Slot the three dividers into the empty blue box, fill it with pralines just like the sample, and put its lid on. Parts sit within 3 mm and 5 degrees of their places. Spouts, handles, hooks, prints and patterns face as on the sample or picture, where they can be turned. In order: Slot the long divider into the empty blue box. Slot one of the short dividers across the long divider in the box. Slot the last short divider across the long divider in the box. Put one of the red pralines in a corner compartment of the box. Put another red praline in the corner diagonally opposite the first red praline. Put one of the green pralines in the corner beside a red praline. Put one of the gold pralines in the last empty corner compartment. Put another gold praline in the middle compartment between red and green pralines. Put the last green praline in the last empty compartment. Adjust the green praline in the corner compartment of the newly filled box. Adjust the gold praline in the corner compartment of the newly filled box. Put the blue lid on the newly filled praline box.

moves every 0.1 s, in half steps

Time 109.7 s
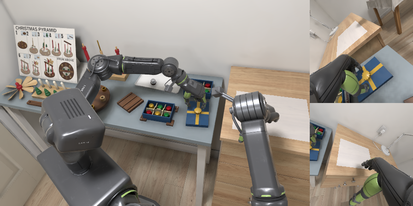C546 R560656365500600499572500570096t515488623i521606624m504606625r487607622l472604602e544648283 L526696430504600499405504531028t515483624i515424625m506457574r490460566l479461560e426646449

L518496493
L504498499
L499498501
hold
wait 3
L496498501
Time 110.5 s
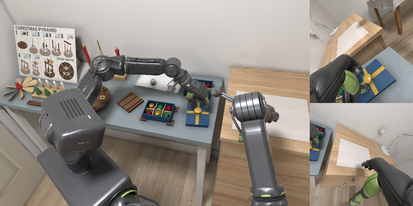C546 R560656365500600499572500570096t515488623i521606624m504606625r487607622l472604602e544648283 L528695430505600500405505531028t515483624i515424625m506457574r490460566l479461560e428647448

hold
hold
L497508500
L497516500
L497522500
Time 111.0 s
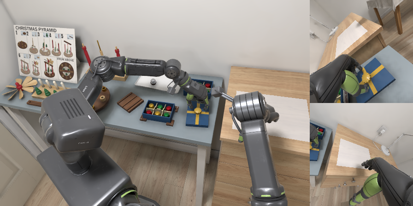C546 R560656365500600499572500570096t515488623i521606624m504606625r487607622l472604602e544648283 L528698430505600499405504531028t515483624i515424625m506457574r490460566l479461560e428648448

L497522500
L496520499
L496516499
L497510500
hold
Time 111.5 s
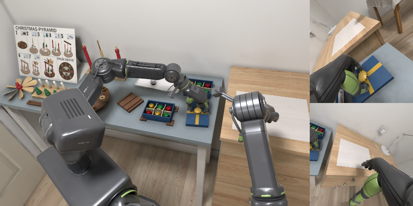C546 R560656365500600499572500570096t515488623i521606624m504606625r487607622l472604602e544648283 L527703430505600500405505531028t515483624i515424625m506457574r490460566l479461560e428650449

hold
Lt500495500i500505500
hold
Lt500495500i500505500
Lt500496500i500506500
Lt500497500i500506500
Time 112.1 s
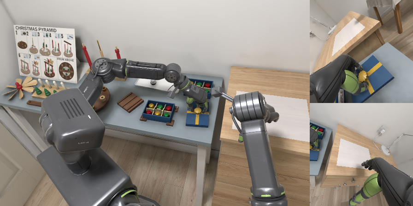C546 R560656365500600499572500570096t515488623i521606624m504606625r487607622l472604602e544648283 L527703430505600500405505531020t515478624i515429626m507457574r490460566l479461560e428650449

Lt500497500i500506500
Lt500496500i500501500
Li500505499
Lt501490498i502511497m500500498r500500498l500500498
Lt501485496i503518495m500500497r500500497l501500497
L497494500t501484496i503518495m500500497
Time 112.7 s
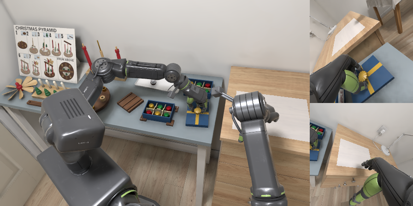C546 R560656365500600499572500570096t515488623i521606624m504606625r487607622l472604602e544648283 L527703430505600500405504531015t515475624i516434625m507457572r490460564l479461558e428650449

L497480500t501483495i502518494m500500497r500500497l501499497
L497462500500498500500m500500497r500500497e501476493
L497442500m500500497l500500498
L494432500500496500500i503517495m500500497r500500497l500500498
L482448502500486500500
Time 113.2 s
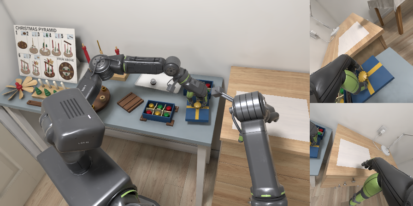C546 R560656365500600499572500570096t515488623i521606624m504606625r487607622l472604602e544648283 L527694430504600500405504530015t515476624i515435625m507456568r490460560l479460555e428645447

L468472505500474500500m500500497r500499497l500499498
L459490505500466500500
L456496505499462501500e460452495
L458500504499462501500m500499498r499499499l500499499e464450488
L458502504500462500500
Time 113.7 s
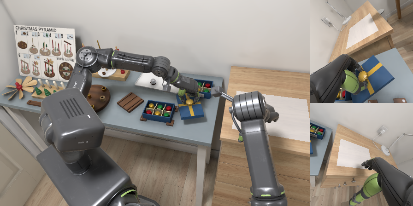C546 R560656365500600499572500570096t515488623i521606624m504606625r487607622l472604602e544648283 L519689431504600500400504503015t515475624i516434625m507456565r490459557l479459552e417633447

L456502505500462500500
L456500505500460500500t502482496m500499499r500499499l500499499
L458500504499460501500
L458500504500462500500
L458500504500462500500
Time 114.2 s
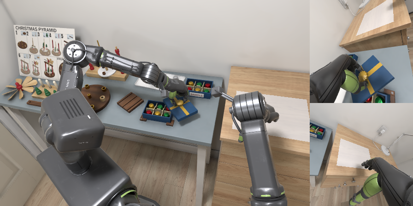C546 R560656365500600499572500570096t515488623i521606624m504606625r487607622l472604602e544648283 L507689432504600502407504465016t515475624i516434625m507455563r490458556l478458551e410623443

L456500505500462500500
L458500506499462501500
L459500505500462500500e490492496
L458500504500462500500e491494497
L458500504500462500500
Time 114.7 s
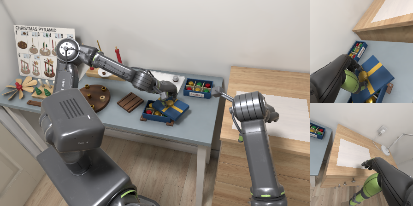C546 R560656365500600499572500570096t515488623i521606624m504606625r487607622l472604602e544648283 L497690433504600502423505437016t515475624i516434625m507455563r490458556l478458551e406619440

L458500504501462501500
L458500504501462501500
L460500504500464500500
L463500504500466500500
L470500502500474500500
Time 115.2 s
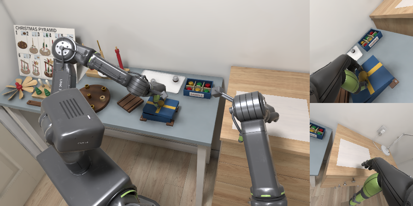C546 R560656365500600499572500570096t515488623i521606624m504606625r487607622l472604602e544648283 L485691435503600504452505413016t515475624i516434625m507455563r490458556l478458551e405615437

L479498502500484500500
L489500500499492501500
hold
hold
hold
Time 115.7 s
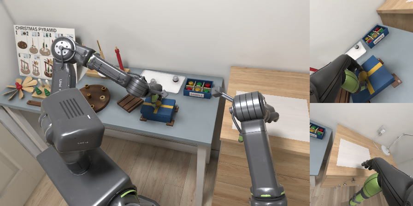C546 R560656365500600499572500570096t515488623i521606624m504606625r487607622l472604602e544648283 L483691435502600503459504409016t515475624i516434625m507455563r490458556l478458551e405615437

L499498501
L499500501501500501500
L497504503
L499506501
L497508500
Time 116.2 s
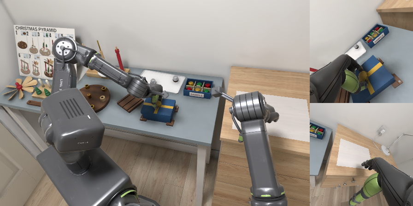C546 R560656365500600499572500570096t515488623i521606624m504606625r487607622l472604602e544648283 L483692435502600504459504409016t515475624i516434625m507455563r490458556l478458551e406615437

L497508500
L497508500
L497508500
L497508500e503512511
L497510500500502500500e502520516
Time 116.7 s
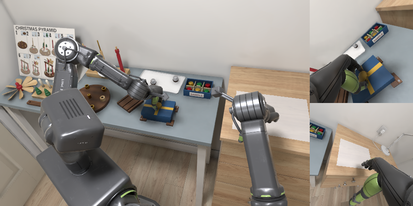C546 R560656365500600499572500570096t515488623i521606624m504606625r487607622l472604602e544648283 L483695435502600504459504409016t515475624i516434625m507455563r490458556l478458551e407617438

L497512500e503516514
L497512500
L497510500
L497512500
L497512500
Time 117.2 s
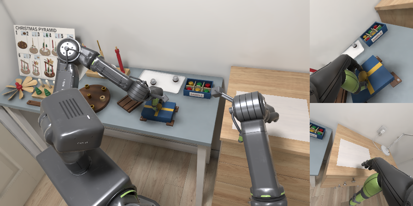C546 R560656365500600499572500570096t515488623i521606624m504606625r487607622l472604602e544648283 L483696435502600504458504409016t515475624i516434625m507455563r490458556l478458551e407619440

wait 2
L497504500t501491498i501509498
L497496500t500499500i500500501
L497494500t500502500i500498500
L497490500t500504500i500496500
L497480500t500510500i500489499m500501503r500501502l500501501
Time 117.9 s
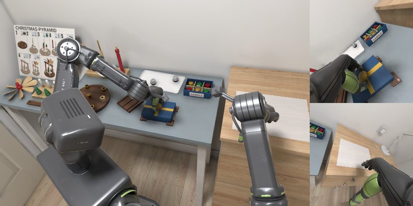C546 R560656365500600499572500570096t515488623i521606624m504606625r487607622l472604602e544648283 L483696435501600503458504409020t515477624i515431626m507455563r490458556l478458551e407619440

L497468500t500511500i500487499m500501506r500503503l501502504
L493456499t500507500i500492500r500502506l500501503
L484444496t500502500i500497500m500500506r500501504l501502505
L467436488m499500505r500500503l500500503e454478484
L452436481m499501505r500500502l500500503e442478483
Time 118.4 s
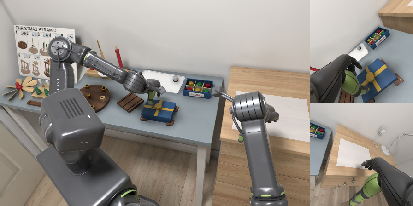C546 R560656365500600499572500570096t515488623i521606624m504606625r487607622l472604602e544648283 L480683434502600504458504409034t515486624i515420625m507456571r490460562l478460556e399615438

L446440478r500500502l500500502e440484484
L449448481r500500502
L460462487r500500502
L476476491r500500502l501500501e477504503
L489488495e493506507
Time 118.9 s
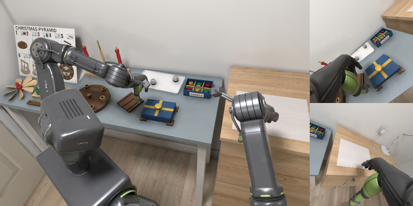C546 R560656365500600499572500570096t515488623i521606624m504606625r487607622l472604602e544648284 L469672430502600504458504409033t515486625i515420625m506457574r490460565l478460558e387613436

hold
Ll500501501
hold
hold
hold
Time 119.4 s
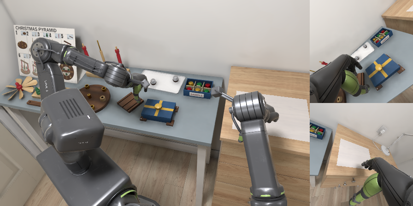C546 R560656365500600499572500570096t515488623i521606624m504606625r487607622l472604602e544648283 L468671429502600504458504409033t515486625i515420625m506457574r490460566l479461560e387613436

hold
hold
hold
hold
hold
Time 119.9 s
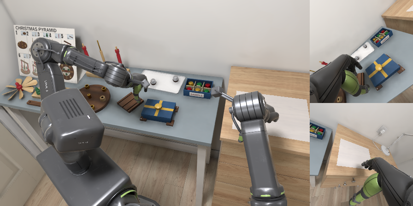C546 R560656365500600499572500570096t515488623i521606624m504606625r487607622l472604602e544648283 L468671429502600504458504409033t515486625i515420625m506457574r490460566l479461560e387613436

done
